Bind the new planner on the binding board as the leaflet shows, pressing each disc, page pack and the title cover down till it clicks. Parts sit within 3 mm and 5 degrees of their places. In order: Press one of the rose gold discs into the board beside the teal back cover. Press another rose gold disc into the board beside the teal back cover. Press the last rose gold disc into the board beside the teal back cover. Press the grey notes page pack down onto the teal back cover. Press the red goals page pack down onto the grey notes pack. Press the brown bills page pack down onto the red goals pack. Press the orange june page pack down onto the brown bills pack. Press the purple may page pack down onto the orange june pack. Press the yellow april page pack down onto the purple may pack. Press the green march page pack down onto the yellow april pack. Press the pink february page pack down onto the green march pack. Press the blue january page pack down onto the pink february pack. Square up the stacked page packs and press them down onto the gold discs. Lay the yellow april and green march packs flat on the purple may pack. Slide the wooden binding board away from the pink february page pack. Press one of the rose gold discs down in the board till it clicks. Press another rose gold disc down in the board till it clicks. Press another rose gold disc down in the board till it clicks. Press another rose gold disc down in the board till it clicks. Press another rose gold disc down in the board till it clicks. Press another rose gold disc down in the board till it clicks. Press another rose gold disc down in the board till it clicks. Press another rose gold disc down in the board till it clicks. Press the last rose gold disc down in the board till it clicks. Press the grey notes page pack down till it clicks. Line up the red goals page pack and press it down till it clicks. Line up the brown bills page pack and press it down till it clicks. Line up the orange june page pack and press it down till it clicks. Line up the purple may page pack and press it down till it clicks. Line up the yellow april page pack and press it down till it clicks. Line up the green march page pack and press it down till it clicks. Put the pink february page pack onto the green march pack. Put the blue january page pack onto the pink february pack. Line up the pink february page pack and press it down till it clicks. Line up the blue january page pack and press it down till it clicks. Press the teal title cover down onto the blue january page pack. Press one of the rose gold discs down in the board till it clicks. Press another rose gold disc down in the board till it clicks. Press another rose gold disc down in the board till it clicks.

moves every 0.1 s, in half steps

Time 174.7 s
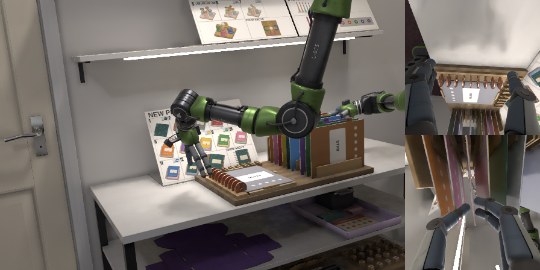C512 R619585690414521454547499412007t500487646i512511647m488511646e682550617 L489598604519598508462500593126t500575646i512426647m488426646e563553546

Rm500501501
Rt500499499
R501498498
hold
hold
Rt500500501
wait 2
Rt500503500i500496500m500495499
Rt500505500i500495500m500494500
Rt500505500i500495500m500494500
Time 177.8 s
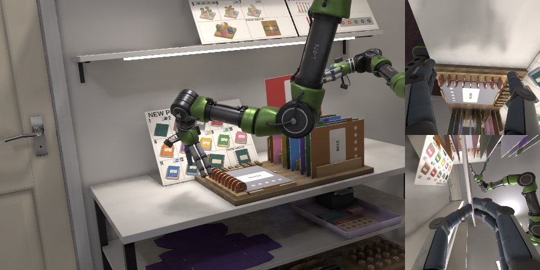C512 R610540685413520454546499411000t500494644i512506646m488506646e680552612 L489598604519598508462500593126t500575646i512426647m488426646e563553546

R462466425477516536500
R467480419474520538500
R470488418474520538500
R468492417473522536500
R463496417472522533500
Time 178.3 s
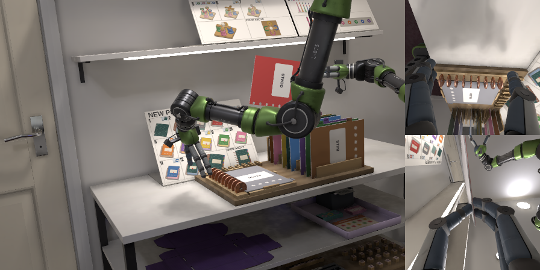C512 R601534668406490466535493406000t500494644i512506646m488506646e683556589 L489598604519598508462500593126t500575646i512426647m488426646e563553546

R460498415470522532500
R455502411469524530500
R453504406468526527500
R450508402466526522500
R450512398464526521500t500525484i500477487m500476486
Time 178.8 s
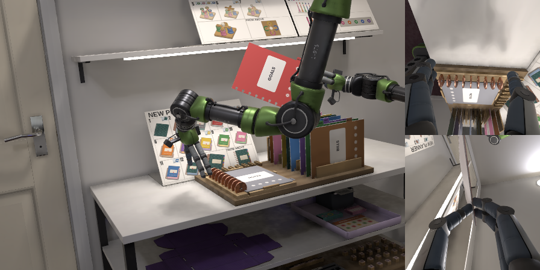C512 R591534650407465488521477405000t500494644i512506646m488506646e695554568 L489598604519598508462500593126t500575646i512426647m488426646e563553546

R449518395463526518500
R448524393461526517500
R450530393462524516500
R452534394461522517500
R456544398462522516500
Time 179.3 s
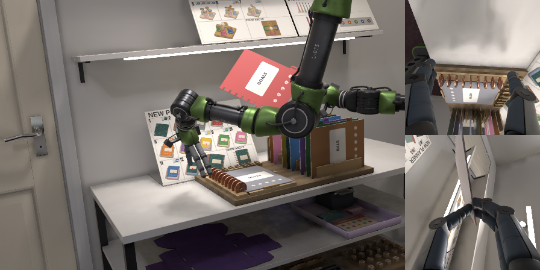C512 R579539628413454517508452412000t500494644i512506646m488506646e711552575 L489598604519598508462500593126t500575646i512426647m488426646e563553546

R458554404462522516500
R461566414461522513500
R460578424459522512500
R459592437460524510500
R458604448461524508500t500524486
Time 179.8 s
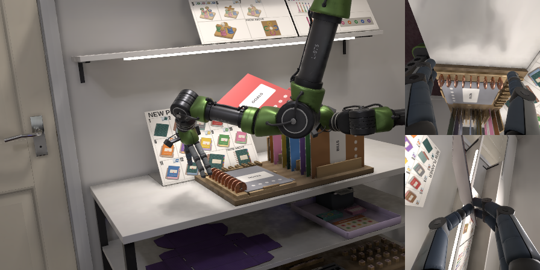C512 R570554612423455545501429430000t500494643i512506646m488507646e698555586 L489598604519598508462500593126t500575646i512426647m488426646e563553546

R459614459460526506500
R462622467460524506500
R467626472460524506500
R474624475464522506500
R484606482476516504500
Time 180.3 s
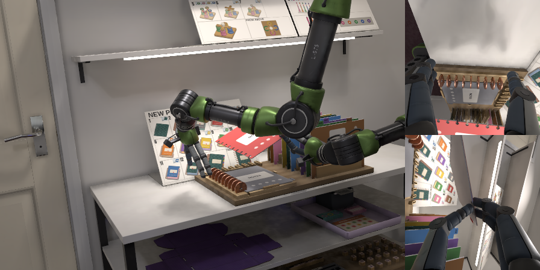C512 R562581605435468569494412453000t500494644i512506646m488507646e676555582 L489598604519598508462500593126t500575646i512426647m488426646e563553546

R495584491488508503500
R501556498
R504536500
hold
R503506499i500476486m500475485
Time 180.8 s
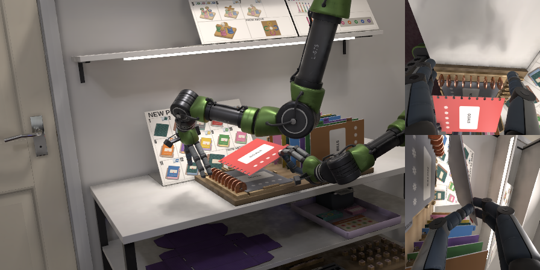C512 R562594604438471573494409459000t500494644i512506646m488507647e668554579 L489598604519598508462500593126t500575646i512426647m488426646e563553546

hold
hold
R502498501500500500500
R502500501
R502512501501500503500
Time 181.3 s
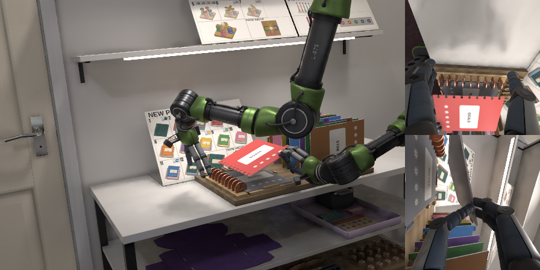C512 R561594604438471573493409459000t500494644i512506646m488507647e668554579 L489598604519598508462500593126t500575646i512426647m488426646e563553546

R504524502502500505500
R503536499505500504500
R503538499504500502500
R499532497
R501524498
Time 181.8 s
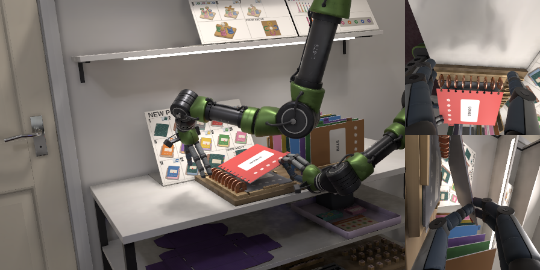C512 R561601604439469573495410457000t500494644i512506646m488507647e663553577 L489598604519598508462500593126t500575646i512426647m488426646e563553546

hold
Rt500523487m500474484
hold
R503498499500500500500
hold
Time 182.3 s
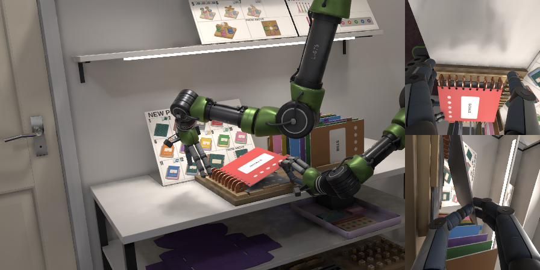C512 R561603604438469573495410457000t500494644i512506646m488507646e661553577 L489598604519598508462500593126t500575646i512426647m488426646e563553546

L506498501
R500500500 L526500510501500498500
R496500500 L550502521
R492498498502498501500 L566502528500498496500
R489498495 L572502531500498496500
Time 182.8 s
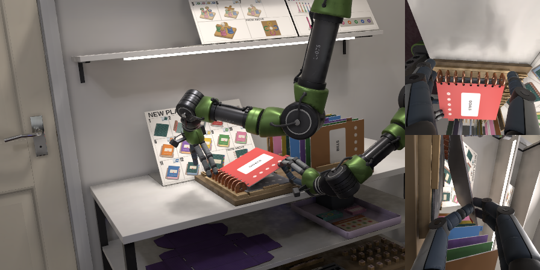C512 R560603604438469572495410457000t500494644i512506646m488507646e660552576 L495599606520598508462500593126t500575646i512426647m488426646e567554545

R490498493 L574502532500498496500
R490498493501500498500 L574502532502500496500
R494498495501502494500 L574502532502500496500
R497500497501502489500 L573504529502498496500
R497500497495504487500 L572508531502498496500
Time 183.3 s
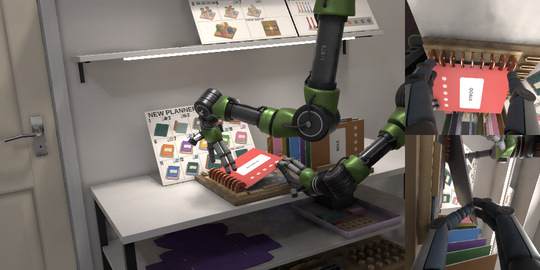C512 R558603603437471572492410457000t500494644i512506646m488507646e658552576 L511600613523597509461501592126t500575646i512426647m488426646e575555543

R499504497489506486500 L568514529
R503508499480508491500 L557518524
R506516501475508497500 L545522516
R508520502472508503500 L530524512500500500500
R508522502470508504500 L519526507
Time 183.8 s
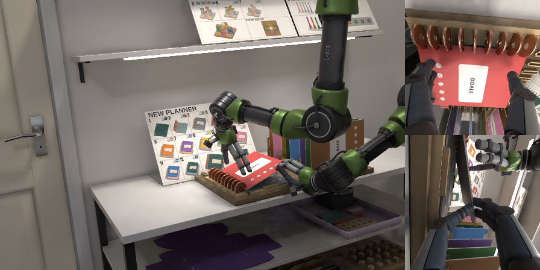C512 R558606603440485578485406470000t500494644i512506646m488506646e659552576 L522604618524597509461501592126t500575646i512426647m488426646e580556540

R508522502469508505500 L510528502
R506520501470506504500 L506528501
R504514500479504503500 L504528500
L503526499
L503522499
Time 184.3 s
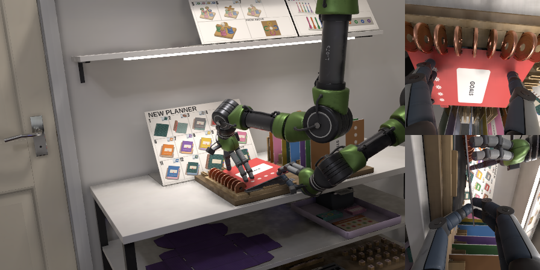C512 R559610603443498582487402488000t500493644i512506646m488506646e661553577 L523610619524597509461501592126t500575646i512426647m488426646e581556540

L502518501
L502512501
hold
hold
hold
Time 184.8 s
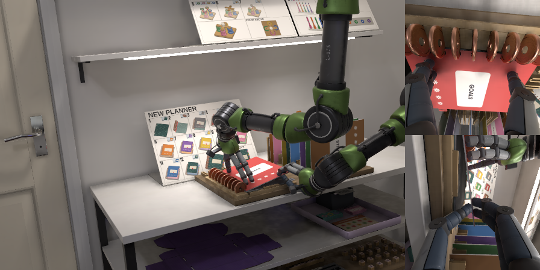C512 R559610603443498582486402488000t500493644i512506646m488506646e661553577 L523612619524597510461500592126t500575646i512425646m488426646e581556540

L501506498t500500499
R500498500
hold
Lt500501500i500502501
Li500503501
hold
L501506498
Li500503501
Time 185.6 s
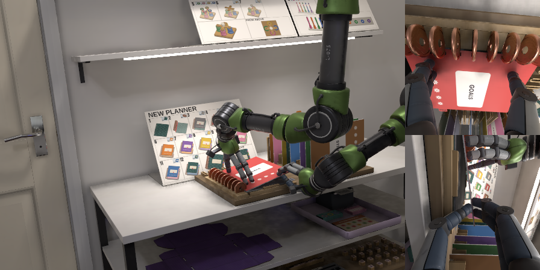C512 R559610603443498582487402488000t500493644i512506646m488506646e661553577 L523612619524597510461501592126t500575645i512425646m488426646e581556540

R498498499 L499506497
L497506497
hold
R498498499
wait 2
Rt500513494i500488494m500487493 Lt500499501i500504502
Rt500501500i500499500m500499500
Rt500499500i500501500m500501500
Rt500498500i500503500m500503500
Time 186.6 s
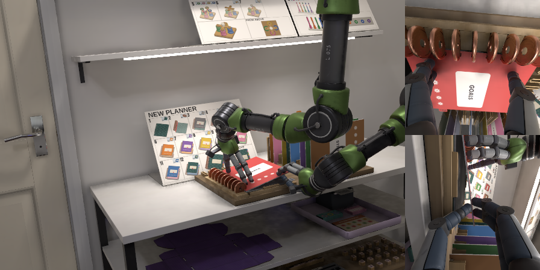C512 R559610603443498582487402488000t500491645i512507646m488507646e661553577 L522612618524597510461501592126t500576646i512426647m488426646e580556540

Rt500498499
Ri500502500
hold
Rm500501500 Lt500498500
R501502498
R504502491
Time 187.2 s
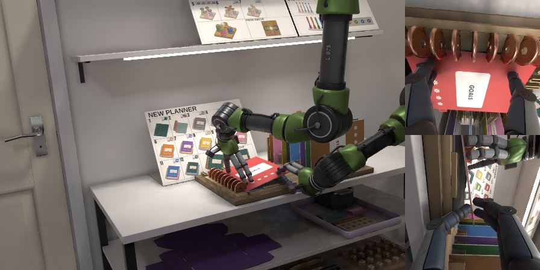C512 R559610603443498582486402489002t500490644i512509646m488509646e661553577 L522612618524597510461501592126t500575645i512425647m488426646e580556540

R508504484t500498501
R513504477
R517502468 Li500505501
R519498458
R518496460t500503499
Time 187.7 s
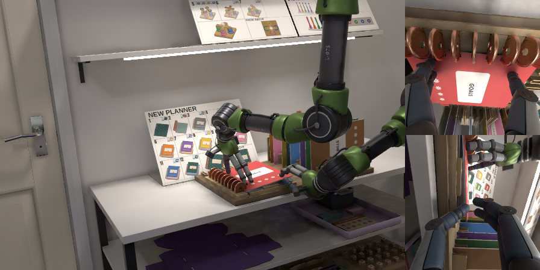C512 R561611598443498582487402489006t500486645i512509646m488510646e662553576 L522612618524597509461501592126t500575645i512427647m488426646e580556540

R514496474i500501500m500501500
Rt500501500i500502500m500502500 Li500502501
Rt500499500
Rt500499501 Li500501501
Rt500499501i500501501 Lt500500501
Li500501501
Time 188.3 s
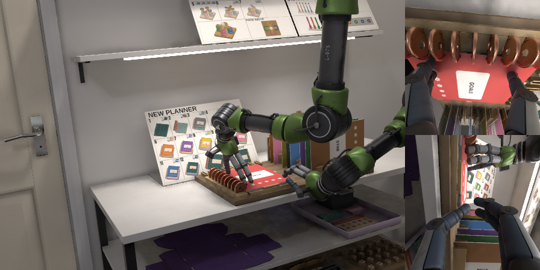C512 R563610594443498582487402489007t500487645i512511646m488511646e662553575 L522613618524597509461502592126t500574646i512427647m488426646e580556540

hold
hold
L503500499i500500501
Lt500501499i500500501
Li500500499
Li500500499
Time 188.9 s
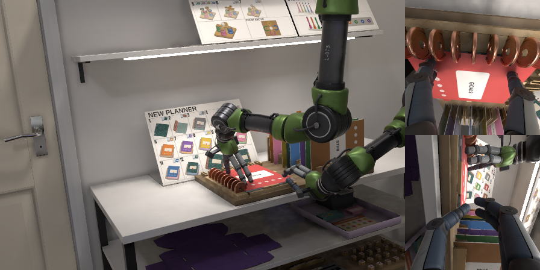C512 R563610594443498582487402489007t500487646i512512647m488511646e662553575 L522612618524597509461502592126t500575646i512427648m488426646e580556540

hold
R504496500502498501500 L503498499
R514482502510490502500 L503490499
R527464504522480504500 L506484501500502500500i500499500
R541452508531472505500 L528486511500510500500
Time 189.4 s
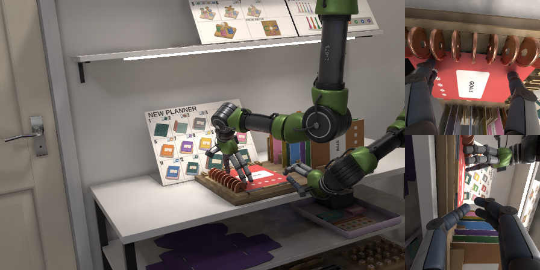C512 R564608595439494579488402483007t500487646i512512647m488511646e667554577 L522612618524597509461502592126t500575645i512427647m488426646e580556540

R549446514535468505500 L555492523500518500500
R553444520535468505500 L575500532498524499500
R554444522535468505500 L577504533498524499500
R555442523535468505500 L555512523498518499500
R557440524534466502500 L530520512
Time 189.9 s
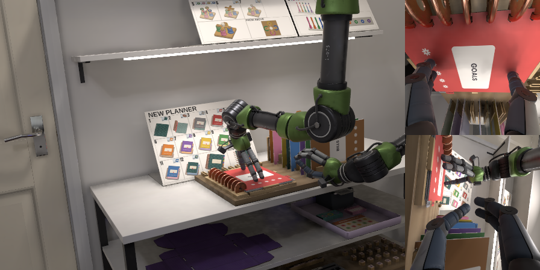C512 R574596598423475559498409458007t500487646i512512647m488512646e688556586 L535612624526597504475503597126t500575645i512426647m488426646e582556540

R558436522534466502500 L510526502
R557432520535466501500 L503526499
R553428518534468498500 L502532496
R552426517535468496500 L502536496i500502501
R546422515533468495500 L503536495i500503501
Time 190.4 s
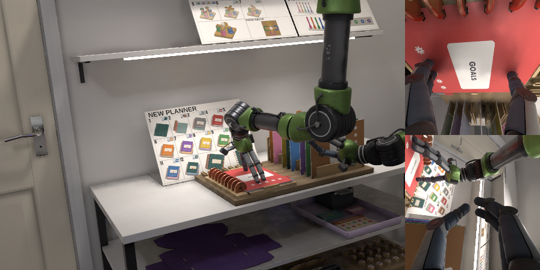C512 R586581601412464531510422438007t500487646i512512647m488512646e713551591 L536613625525597505476502597126t500574646i512423646m488426646e581556540

R542420513534466494500 L503534495i500504501
R533416515533468491500 L503522495i500505502
R526414516531468490500 L503508495i500506502
R516422518528472491500 L503506495i500506503
R510430520525476494500 L502504496499500497500i500506502
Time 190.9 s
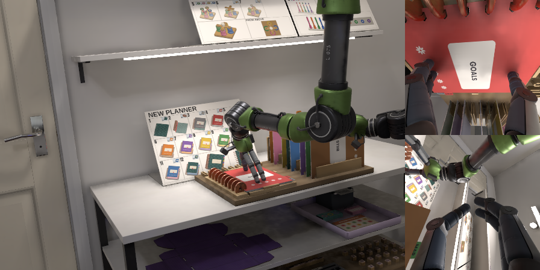C512 R593563604406467501522437425007t500487646i512512647m488512646e730544576 L536613625525597504476502597126t500576645i512424646m488426646e582556540

R508436521523480497500 L502502496i500506502
R509444528520482494500 L503502497i500506502
R510448535520484494500 L504502500
R511448543520484496500 L508502502i500505502
R514446551523482497500 L508504502t500499501i500505503
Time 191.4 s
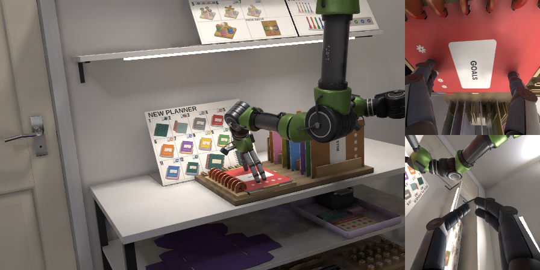C512 R595551610405472483529449419007t500487646i512512647m488512646e724543558 L536613625526597504476502597126t500576645i512426646m488426646e582556540

R525448565528480495500 L510504502
R541454583534480494500 L508500502t500498501
R562466595537478491500 L499484497
R579482600538480489500 L483464490i500504501
R594498596537480486500 L451440477i500502500
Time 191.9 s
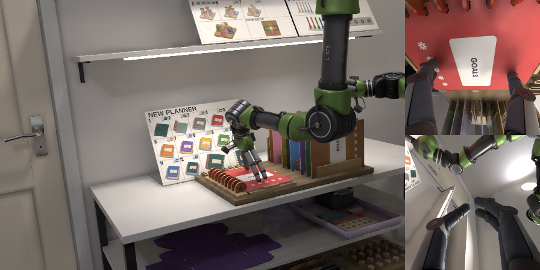C512 R605543627408484464540467414007t500487646i512512647m488512646e698550553 L537611624526597504476503597126t500575646i512430649m488426646e582556539

R603514587534482485500 L422430464i500497498
R607526578530484483500 L399436451502498501500t500501499i500495498
R609538570527486484500 L387452444501494503500
R608548561525486485500 L379472442500490504500
R606560551522486486500 L377486441499486506500
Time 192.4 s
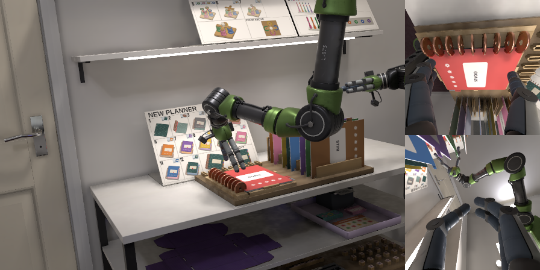C512 R627549644412504453546482413007t500487646i512512647m488512646e684555569 L516599615525597506473501596126t500575645i512426647m488426646e575555543

R601574540519488487500 L375492442499484506500
R591590531518492489500 L379494442499484506500
R574606516519496493500 L397494451499486506500
R555618501520498496500 L423496462500490504500
R530626483521502498500 L455498477500494504500
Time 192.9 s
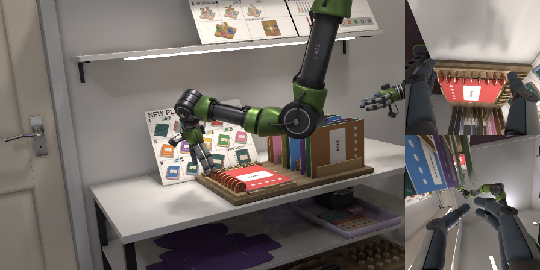C512 R646569650415517450550491414007t500487646i512512647m488512646e683556579 L492598605521598508463500593126t500575645i512426647m488426646e564553546

R514620475520506500500
R503584479
R501540487
L503498499
hold
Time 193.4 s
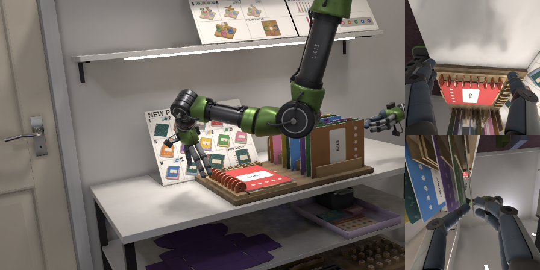C512 R647585647414521454547498412007t500487646i512512647m488512646e682555575 L489598604519598508462500593126t500575645i512426647m488426646e563553546

hold
hold
R501500498
L503498499
hold
L503498499
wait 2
R484500492
R469500486501500503500
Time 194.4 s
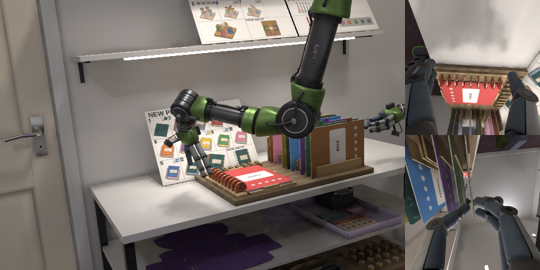C512 R646585646414521453547498412007t500487646i512512647m488512646e682555575 L489598604519598508462500593126t500575645i512426647m488426646e563553546

R460500482
R464500481
R475498486
R484498491
hold
